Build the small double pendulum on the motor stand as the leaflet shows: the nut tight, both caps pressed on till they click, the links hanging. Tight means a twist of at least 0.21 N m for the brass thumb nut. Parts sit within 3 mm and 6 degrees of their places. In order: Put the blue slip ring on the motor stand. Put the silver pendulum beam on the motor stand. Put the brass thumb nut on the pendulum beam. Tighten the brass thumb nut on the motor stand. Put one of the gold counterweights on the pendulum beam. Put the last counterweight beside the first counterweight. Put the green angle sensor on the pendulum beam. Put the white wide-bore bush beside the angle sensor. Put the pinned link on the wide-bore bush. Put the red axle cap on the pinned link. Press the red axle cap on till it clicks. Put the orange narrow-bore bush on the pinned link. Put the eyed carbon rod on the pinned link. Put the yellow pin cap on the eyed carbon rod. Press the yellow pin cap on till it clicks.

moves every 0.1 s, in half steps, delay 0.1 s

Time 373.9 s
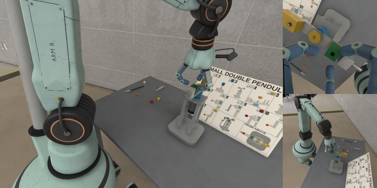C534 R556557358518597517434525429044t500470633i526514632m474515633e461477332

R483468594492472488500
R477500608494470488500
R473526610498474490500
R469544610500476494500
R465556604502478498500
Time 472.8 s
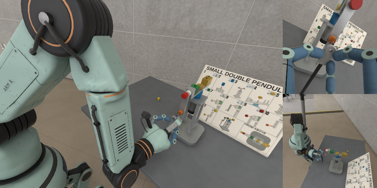C534 R538588337571497570570501429018t500479632i512508630m488509631e475506310

R502496502500504496500
R506492502502508494500
R508494502502508494500
R508496504
R506498504502502498500
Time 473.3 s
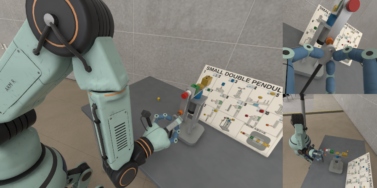C534 R539587337574494567567499426018t500479632i512508630m488509631e476507312

R504498504
hold
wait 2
R502500500
R504502502
R506502504
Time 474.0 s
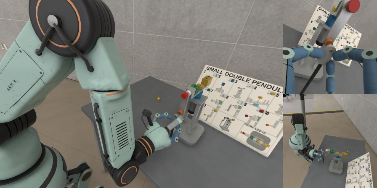C534 R540587338575493566566499425018t500479632i512508630m488509631e476507313

R506502504
R504500504
R504500504
hold
R502500502
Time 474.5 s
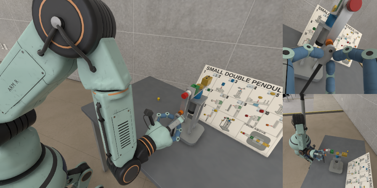C534 R541587339575493566566499425018t500479632i512508630m488509631e476508313

hold
hold
R500500500500500498500
hold
hold
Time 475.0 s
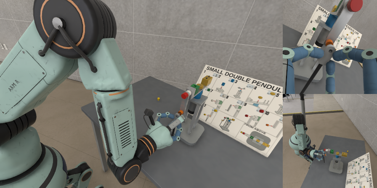C534 R541587339575492566566499425018t500479632i512508630m488509631e477508313

hold
R500500502
R504500504504500498500
R506500504
R506502506504500498500
R504500506
